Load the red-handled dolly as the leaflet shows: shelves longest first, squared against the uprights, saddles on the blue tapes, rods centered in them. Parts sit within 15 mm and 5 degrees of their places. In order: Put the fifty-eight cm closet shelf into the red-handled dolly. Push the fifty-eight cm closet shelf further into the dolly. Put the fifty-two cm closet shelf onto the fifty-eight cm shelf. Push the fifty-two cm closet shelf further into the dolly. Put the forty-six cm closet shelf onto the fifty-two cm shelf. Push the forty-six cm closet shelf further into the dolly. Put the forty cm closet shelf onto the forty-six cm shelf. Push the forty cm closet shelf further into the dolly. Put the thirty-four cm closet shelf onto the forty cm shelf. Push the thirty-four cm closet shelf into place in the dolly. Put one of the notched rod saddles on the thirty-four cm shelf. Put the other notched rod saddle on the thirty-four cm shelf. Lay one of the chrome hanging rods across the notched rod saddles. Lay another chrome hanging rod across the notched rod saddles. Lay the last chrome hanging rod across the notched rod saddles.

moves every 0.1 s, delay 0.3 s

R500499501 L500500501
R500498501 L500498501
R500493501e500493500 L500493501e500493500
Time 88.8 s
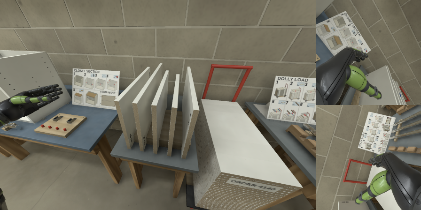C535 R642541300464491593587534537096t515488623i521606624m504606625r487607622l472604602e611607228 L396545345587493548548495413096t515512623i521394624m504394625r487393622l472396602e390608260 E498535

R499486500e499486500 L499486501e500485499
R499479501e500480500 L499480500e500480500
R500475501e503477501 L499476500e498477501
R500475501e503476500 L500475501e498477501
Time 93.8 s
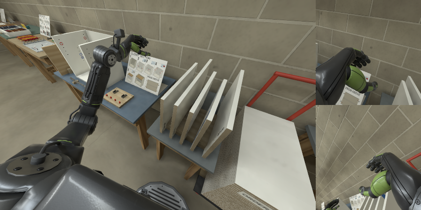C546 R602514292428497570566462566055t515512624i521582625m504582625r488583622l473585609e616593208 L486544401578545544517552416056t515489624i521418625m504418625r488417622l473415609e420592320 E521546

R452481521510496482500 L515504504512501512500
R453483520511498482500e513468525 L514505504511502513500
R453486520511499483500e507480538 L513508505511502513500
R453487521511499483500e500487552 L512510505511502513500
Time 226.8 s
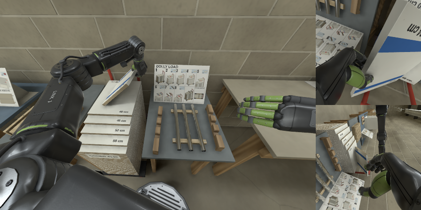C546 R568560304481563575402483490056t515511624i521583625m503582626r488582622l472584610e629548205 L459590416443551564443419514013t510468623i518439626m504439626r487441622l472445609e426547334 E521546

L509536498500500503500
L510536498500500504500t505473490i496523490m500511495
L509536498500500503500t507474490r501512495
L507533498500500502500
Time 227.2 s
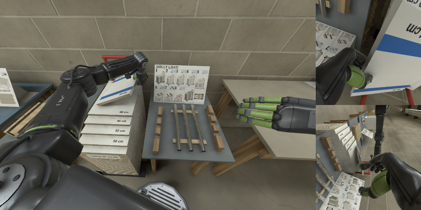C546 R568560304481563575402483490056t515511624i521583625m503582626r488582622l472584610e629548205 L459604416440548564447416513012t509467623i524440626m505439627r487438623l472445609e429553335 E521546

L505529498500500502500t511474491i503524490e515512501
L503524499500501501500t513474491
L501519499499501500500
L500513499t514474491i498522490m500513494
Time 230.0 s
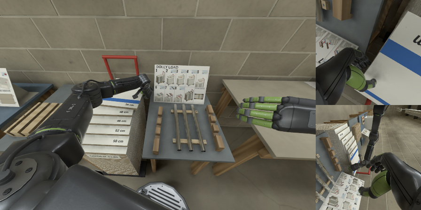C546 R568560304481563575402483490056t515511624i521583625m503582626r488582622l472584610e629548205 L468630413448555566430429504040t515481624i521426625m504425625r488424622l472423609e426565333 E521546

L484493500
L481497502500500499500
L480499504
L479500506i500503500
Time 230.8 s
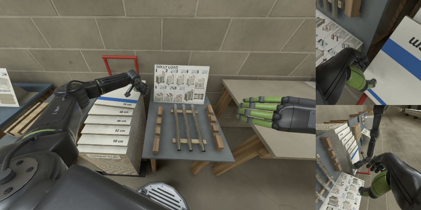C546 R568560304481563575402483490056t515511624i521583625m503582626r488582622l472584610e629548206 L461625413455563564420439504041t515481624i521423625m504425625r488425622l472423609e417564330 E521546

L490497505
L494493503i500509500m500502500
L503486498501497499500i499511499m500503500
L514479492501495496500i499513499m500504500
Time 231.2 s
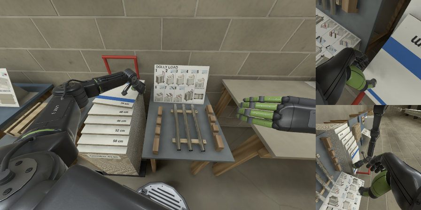C546 R568560305481563575402482490056t515511624i521583625m503582626r488582622l472584610e628548206 L457624416456564564420440505044t515481624i522420626m504423625r488425622l472423609e416563330 E521546

L527478484501493492500m500501500
L538479478502491488500i500499500
L541481476502490486500i500495500m500499500
L540482477501490485500e501497501
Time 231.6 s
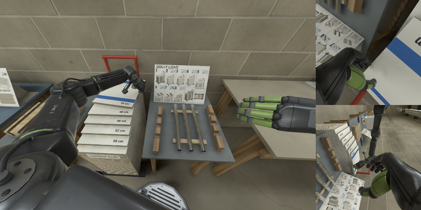C546 R568560304481563575402483490056t515511624i521583625m503582626r488582622l472584610e629548205 L461618413456565562417444501037t515481624i521431625m504427625r488425622l472423609e416561329 E521546

L539483477501490485500i500497500e503496502
L539483477501490485500
L540482477501490485500
L539482476501490485500
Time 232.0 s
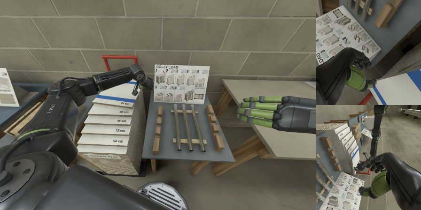C546 R568560304481563575402483490056t515511624i521583625m503582626r488582622l472584610e629548206 L477611405461572558409460488039t515481624i521427625m504426625r488425622l472423609e415560330 E521546

L539482476501490485500
L538483477501490485500
L532486481501491488500
L523489486501493491500
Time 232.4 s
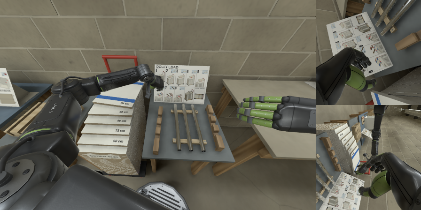C546 R568560305481563575402483490056t515511624i521583625m503582626r488582622l472584610e629548206 L497603393471579553405484472040t515481624i521426625m504426625r488425622l472423609e420561331 E521546

L512494492
L503498497500499498500
hold
L499499499
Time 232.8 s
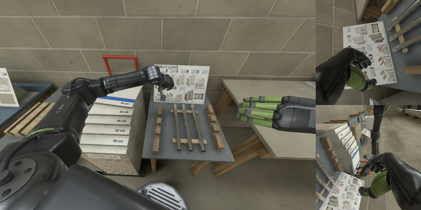C546 R568560305481563575402483490056t515511624i521583625m503582626r488582622l472584610e629548206 L509598386478583551408500461040t515481624i521426625m504426625r488425622l472423609e424563333 E521546

Li500499500
Lt512494500i501490501m500496501
Lt539475494i502472498m500483502r499490501l499497500
Lt552454479i504450486m500449496r498471500l496490499
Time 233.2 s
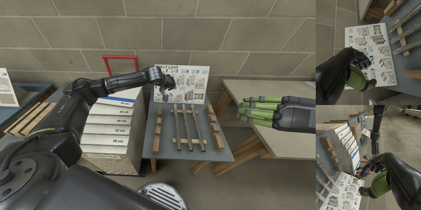C546 R568560304481563575402483490056t515511624i521583625m503582626r488582622l472584610e629548206 L510598386479583551408501460040t515481624i521426625m504426625r488425622l472423609e425563333 E521546

Lt540439462i505444474m500432481r496449490l491470490
Lt504436455i504460476m500443476r496448480l490462481
Lt492458467i502481485m500470480l493470482
Lt488480485i500495494r499485489l497487490
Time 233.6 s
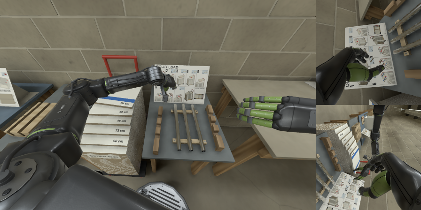C546 R568560304481563575402483490056t515511624i521583625m503582626r488582622l472584610e629548206 L510598386479583551408501460047t568440607i525377614m504378624r486396622l468411607e424563333 E521546

Lt496499501i497507507m500503503r500496497l499497497
Lt496512510i491535524m499537520r500515510l500506505
Lt489526514i490569528m500586510r503567513l504536514
Lt478539509i494577518m502596474r506594481l513571498
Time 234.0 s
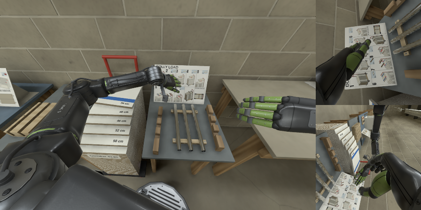C546 R568560304481563575402483490056t515511624i521583625m503582626r488582622l472584610e629548206 L510598386479583551408501461029t561399575i526360601m504349605r483361604l461382590e424563333 E521546

Lt467545496i499560503m503567454r507577455l515570468
Lt474534492i502532496m502525463r504535454l506542458
Lt484519493i501511497r501506478l505511470
Li500504499m500502493r500501493
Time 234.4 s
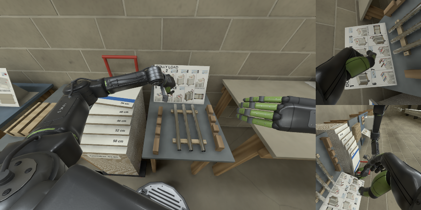C546 R568560304481563575402483490056t515511624i521583625m503582626r488582622l472584610e629548206 L510598386479583551408501461000t538435588i516439628m505451593r489454593l473451591e424563333 E521546

L498499500t498502499i500502499r500500495l501500496
L488501501t498501499r500499496
L474502502499499499500r500499497
L459504504i500501500e467497487
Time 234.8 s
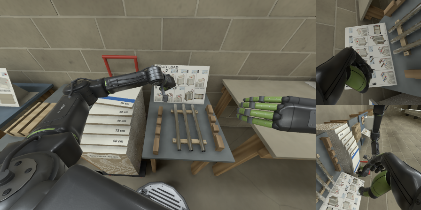C546 R568560304481563575402483490056t515511624i521583625m503582626r488582622l472584610e629548206 L510598386479583551408501461000t522455581i517452625m506457576r490461569l477461561e424563333 E521546

L449505506499499498500i500500501e458495481
L444506507499498498500
L444506506499498498500
L445506506499498498500
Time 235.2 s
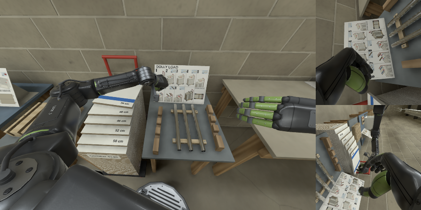C546 R568560304481563575402483490056t515511624i521583625m503582626r488582622l472584610e629548206 L497600387479584550409501460000t521456580i517452625m506457575r490460566l477461560e416562330 E521546

L445506506498498498500
L445506506498498498500
L445506506499498498500
L445506506499498498500
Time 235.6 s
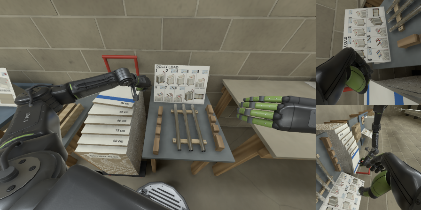C546 R569560305481563575402483490056t515511624i521583625m503582626r488582622l472584610e629548206 L470603391480586548410503457000t521456580i518453624m506457575r490460566l477461560e395560316 E521546

L445505507
L445505507499498499500
L445506506499498498500
L445506506499498498500
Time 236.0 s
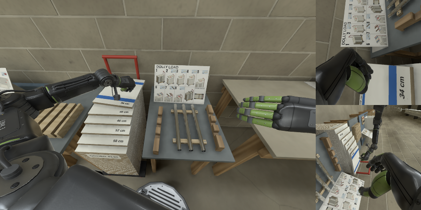C546 R569560305481563575402483490056t515511624i521583625m503582626r488582622l472584610e629548206 L446606394481587546411505454000t521456580i518453624m506457575r490460566l477461560e385557305 E521546

L445506507499498498500
L446506506
L446506506499499499500
L446505507499498498500
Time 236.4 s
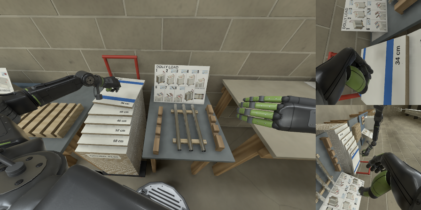C546 R569560305481563575402483490056t515511624i521583625m503582626r488582622l472584610e629548206 L422609397482588544413507451000t521456580i518453624m506457575r490460566l477461560e380555298 E521546

L446505507499498498500
L446506506499498499500
L447506506499499499500e508506513
L456509505499499499500e511507515
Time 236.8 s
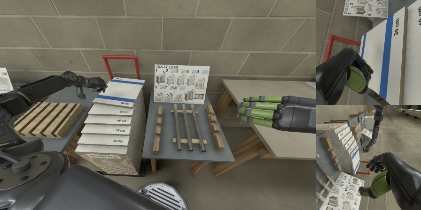C546 R569560305481563575402483490056t515511624i521583625m503582626r488582622l472584610e629548206 L398612400484589542414508449000t521456580i518453624m506457575r490460566l477461560e379555297 E521546

L467513504
L482520502500499500500
L495524500
L502523497
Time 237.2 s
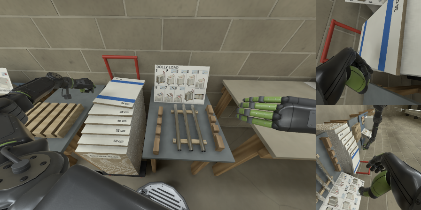C546 R569560305481563575402483490056t515511624i521583625m503582626r488582622l472584610e629548206 L379618403485590540415509448000t521456580i518453624m506457575r490460566l477461560e384559303 E521546

L505520495
L507511493
L511503491
L511499490
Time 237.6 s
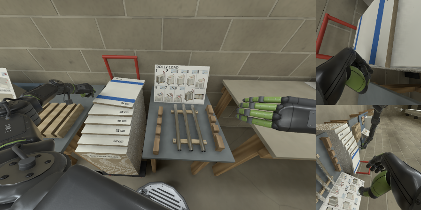C546 R569560305481563575402483490056t515511624i521583625m503582626r488582622l472584610e629548206 L378628402485590540416509447000t521456580i518453624m506457575r490460566l477461560e386564305 E521546

L512499490
L512499491i499498501
L511499492
L508499495i499496501
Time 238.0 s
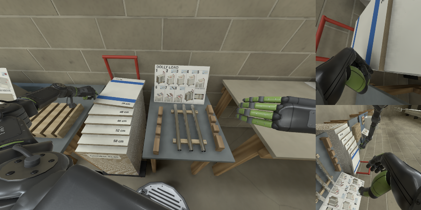C546 R569560305481563575402483490056t515511624i521583625m503582626r488582622l472584610e629548206 L382629398485590540416509447000t521456580i518454624m506457575r490460566l477461560e382561300 E521546

L504498498i499496501
L497492503i499495502
L492483508i499495502
L489469509i500499501
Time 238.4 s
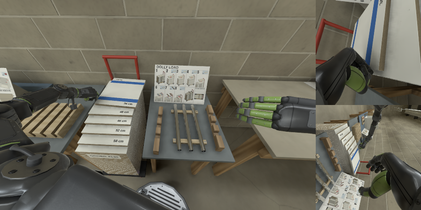C546 R569560305481563575402483490056t515511624i521583625m503582626r488582622l472584610e629548206 L385629396485590540416509447000t521456580i518455623m506457575r490460566l477461560e380560298 E521546

L491458507i500502499
L493458504
L495465502i500501500
L498479501i500502500
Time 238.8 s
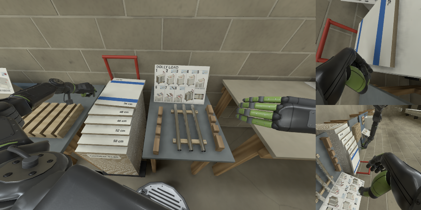C546 R569560305481563575402483490056t515511624i521583625m503582626r488582622l472584610e629548206 L382620399485590540416509447000t521456580i517451625m506457575r490460566l477461560e381559299 E521546

Li500501500
Li500501500
Li500499500
hold
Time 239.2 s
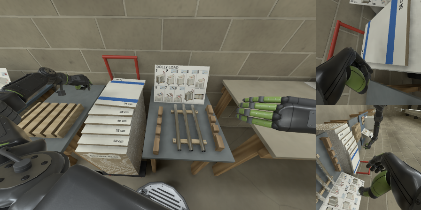C546 R569560305481563575402483490056t515511624i521583625m503582626r488582622l472584610e629548206 L380608401485590540416509447000t521456580i517453624m506457575r490460566l477461560e381556299 E521546

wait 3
Li500498501
hold
L501498499
hold
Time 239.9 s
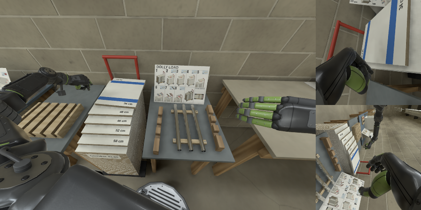C546 R569560305481563575402483490056t515511624i521583625m503582626r488582622l472584610e629548206 L380608401485590540416509447000t521456580i518455624m506457575r490460566l477461560e381556299 E521546

L501501498500501499500
L501506497502504497500
L501512495503508494500
L501516493505511491500
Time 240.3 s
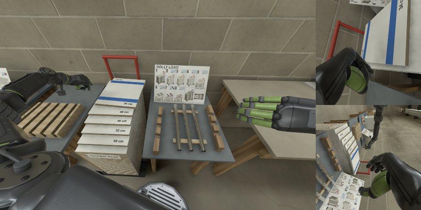C546 R569560305481563575402483490056t515511624i521583625m503582626r488582622l472584610e629548206 L380608401485590540416510447000t521456580i518453624m506457575r490460566l477461560e381556299 E521546

L501520494505510491500
L501523495504507494500
L503526497502504497500
L502527498
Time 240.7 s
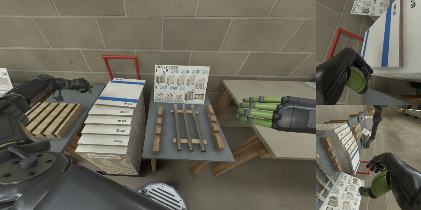C546 R569560305481563575402483490056t515511624i521583625m503582626r488582622l472584610e629548206 L381616398502588547411523460000t521456580i518453624m506457575r490460566l477461560e383562302 E521546

L504523497
L507516495e498510494
L509509494e493506489
L510502492e489499485
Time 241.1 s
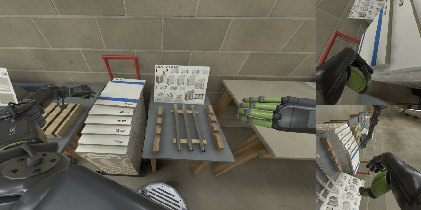C546 R569560305481563575402483490056t515511624i521583625m503582626r488582622l472584610e629548206 L382628397506588548410526464000t521456580i518453624m506457575r490460566l477461560e387569305 E521546

L512498492
L514498492i499498501
L514499492
L514499492
